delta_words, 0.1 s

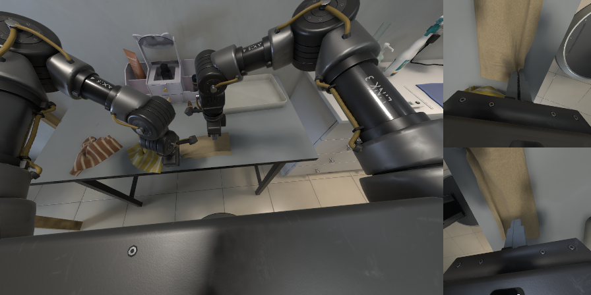R -30 500 368, 0 100 0, -10 0 100, 0. L -178 535 292, -2 96 27, 9 28 -96, 2. Base. Head -5 58. Camera 559, 0 85 53, 100 0 0

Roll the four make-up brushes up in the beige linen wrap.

R right 0 L down 3 tipaway 0 open 12 B500500500 E500500
